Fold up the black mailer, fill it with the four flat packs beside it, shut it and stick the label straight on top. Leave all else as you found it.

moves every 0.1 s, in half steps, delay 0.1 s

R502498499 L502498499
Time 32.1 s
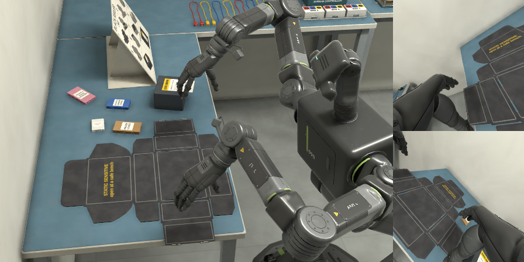C540 R508744591500600500407500463096t515488623i521606624m504606625r487607622l472604602e581706659 L506760492500600500593500537096t515512623i521394624m504394625r487393622l472396602e567727432

R504490500e496504505 L504490500e498508504
R504474500e487502513 L504474500e493516509
R506454499499500503500e481492516 L505454501499500503500e493516516
R504444500e480478514 L504442500e496508521
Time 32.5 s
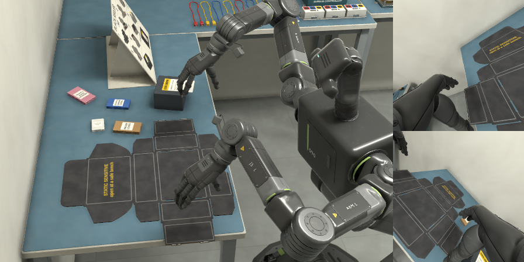C540 R508742591500600500407500463096t515488623i521606624m504606625r487607622l472604602e580706660 L506758492500600500593500537096t515512623i521394624m504394625r487393622l472396602e567728433

R504442500e480468509 L504442500e498504524
R502446499e482464506 L501448497e498500524
R498456497e484464505 L499460498e499504526
R498472497502500499500e485470506 L498474497502500499500e503510524
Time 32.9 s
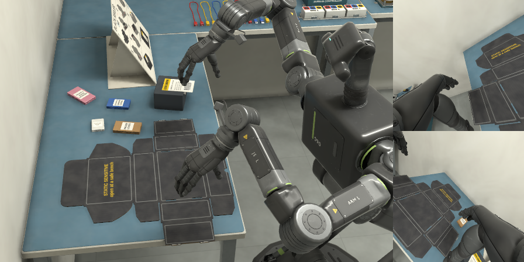C540 R508729591499600500407499463096t515488623i521606624m504606625r487607622l472604602e577700662 L506745492499600500593501537096t515512623i521394624m504394625r487393622l472396602e566729437

R498488497e487486505 L499490498e499522522
Re490500503 Le496520514
L502504499499500498500
hold
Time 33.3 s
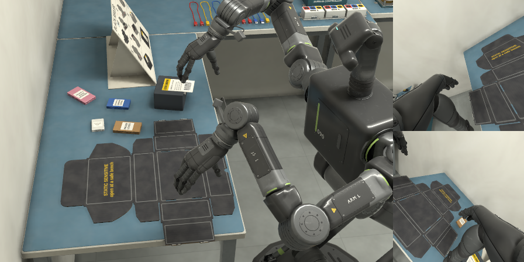C540 R508728591500600500407500463096t515488623i521606624m504606625r487607622l472604602e574696663 L506744492500600501593500537096t515512623i521394624m504394625r487393622l472396602e566733441

hold
hold
B500497494
B499488480
B498477462
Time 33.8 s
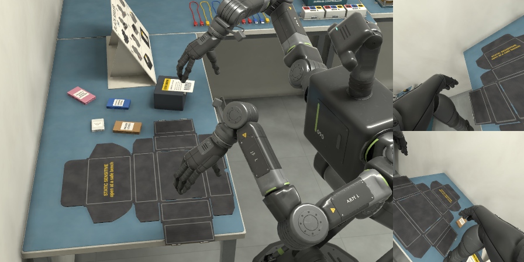C540 R508727591500600500407500463096t515488623i521606624m504606625r487607622l472604602e574697664 L506744492500600500593500537096t515512623i521394624m504394625r487393622l472396602e565733442

B497468448
R500500512497500499500 L500496512 B496463441
B495464442
R505496497 B496470450
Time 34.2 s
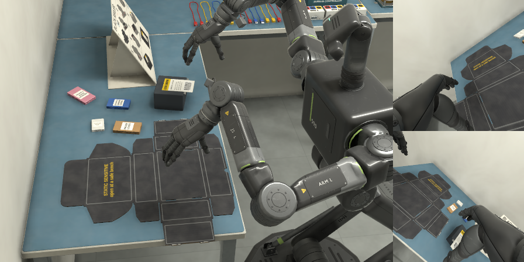C540 R513727619500600500403500477096t515488623i521606624m504606625r487607622l472604602e589697681 L496744522500600500597499523096t515512623i521394624m504394625r487393622l472396602e549732463

L506496490 B498479464
B499490482
hold
hold
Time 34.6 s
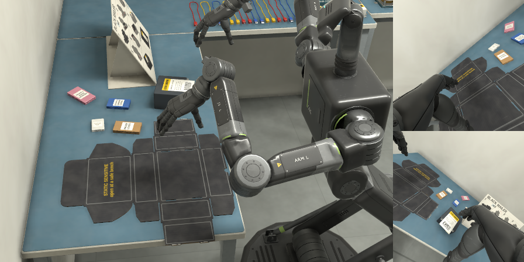C540 R521727642500600499401500488096t515488623i521606624m504606625r487607622l472604602e603696694 L493744547500600500599500512096t515512623i521394624m504394625r487393622l472396602e538733481

hold
hold
hold
hold
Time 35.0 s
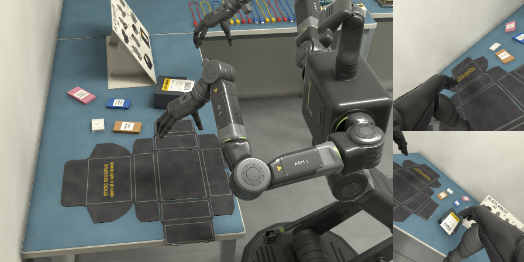C540 R520727640500600500401500488096t515488623i521606624m504606625r487607622l472604602e603697693 L493744545500600500599500512096t515512623i521394624m504394625r487393622l472396602e538732481

hold
hold
hold
hold
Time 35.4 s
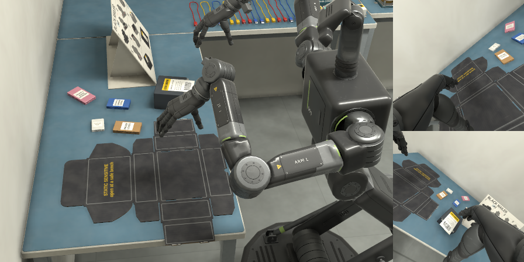C540 R520727640500600500401500488096t515488623i521606624m504606625r487607622l472604602e603697693 L493744545500600500599500512096t515512623i521394624m504394625r487393622l472396602e538732481

hold
Li499500500m500504500
Li498500500m500524497r500516501l500505502
Li496500500m501551480r500544493l502529507
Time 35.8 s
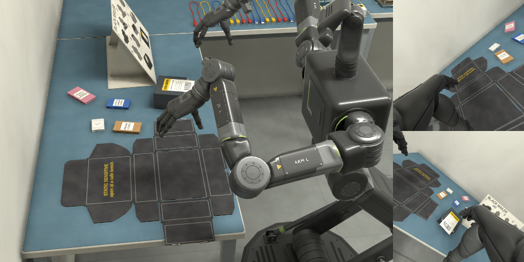C540 R520727640500600500401500488096t515488623i521606624m504606625r487607622l472604602e603697693 L493744545500600500599500512096t515512623i521394624m504394625r487393622l472396602e538732481

Li495500500m502556456r502563465l506558492
Lm502536456r503549448l507559464
Lm501513472r502521456l505535455
Lm501503491r501504479l501509468
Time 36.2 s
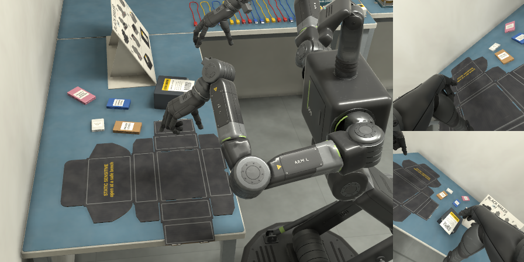C540 R520727640500600500401500488096t515488623i521606624m504606625r487607622l472604602e603697693 L493744545500600500599500512072t515512623i516395624m506454587r489457591l477453596e538732481

Lm500501495r500500496l500499486
Lr500500498
L501500495500502500500r500500496l501500496
L502504487498510497500r500499497
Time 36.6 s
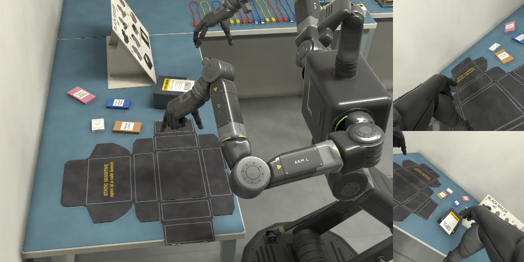C540 R520727640500600500401500488096t515488623i521606624m504606625r487607622l472604602e603697693 L493744545500600500599500512071t515512623i515396624m506457575r490460570l479461562e538732481

L505512476496520493500r500500498e511500471
L506520464495532491500r500500499e519498449
L510526450496544489500e529500432
L516528440496554489500e538502419
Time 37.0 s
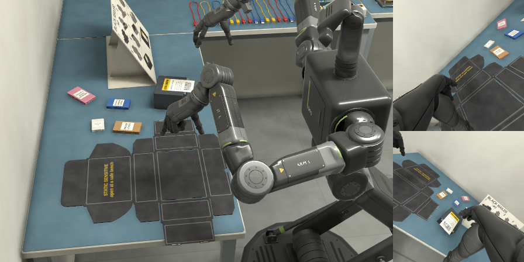C540 R520727640500600500401500488096t515488623i521606624m504606625r487607622l472604602e603697693 L494746541504600497600496499071t515512623i515396624m506457575r490460567l479461560e540732475

L523528433498560489500e549500411
L529526432503562494500e559500407
L534520431508562498500e569498408
L535516433511558503500e577496410
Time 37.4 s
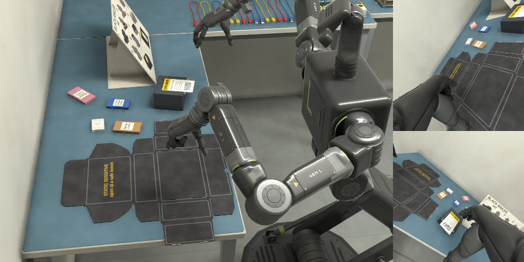C540 R520727640500600500401500488096t515488623i521606624m504606625r487607622l472604602e603697693 L497751531509599493594490466071t515512623i515396624m506457575r490460567l479461560e550733458

L535510438513554506500e577494422
L533504446515546510500e576496432
L528498453514536512500e572496441
L523496461513526513500e563496454
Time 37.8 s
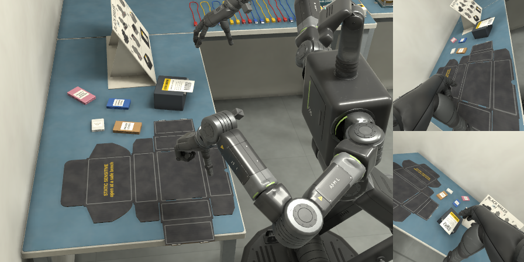C540 R521727640500600500401500488096t515488623i521606624m504606625r487607622l472604602e603697694 L504754517503600499571497430071t515512623i515396624m506457575r490460567l479461560e565732442

L516494472511518510500e548496467
L509496483507512508500
L505496492
L501498497
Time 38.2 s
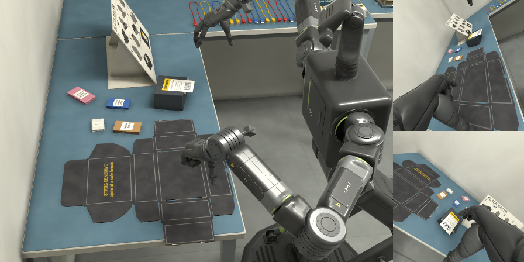C540 R521727640500600500401500488096t515488623i521606624m504606625r487607622l472604602e603697694 L507754512496600506561508421071t515512623i515396624m506457575r490460567l479461560e574731435

hold
hold
hold
hold
Ri498500500m500487500r500495501
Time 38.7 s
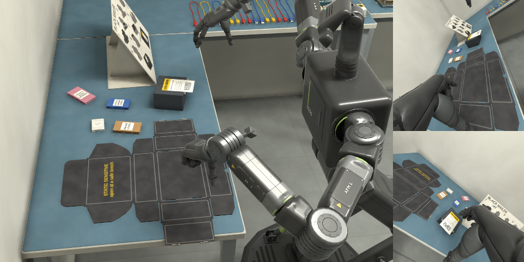C540 R521727640500600500401500488096t515488623i521606624m504606625r487607622l472604602e603697693 L507754511495600507560508420071t515512623i515396624m506457575r490460567l479461560e575731435

Ri496500500m500461491r500472499l501485506
Ri495500500m501443468r501440477l505454502
Rm502453453r502441452l507436478
Ri498500500m502476459r504465447l506452454
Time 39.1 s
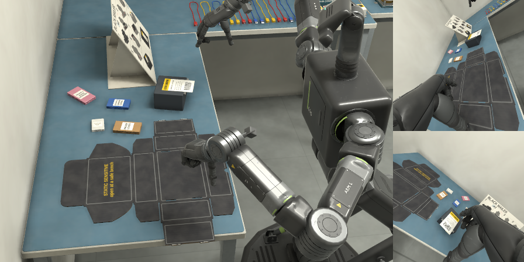C540 R521727640500600500401500488078t515488623i517605624m505557606r485560612l473573609e603697693 L507754511495600507560508420071t515512623i515396624m506457575r490460567l479461560e575731435

Rm501494478r502491466l504479458
Rl501499479
Rr500500497l500502494
Rl500501497
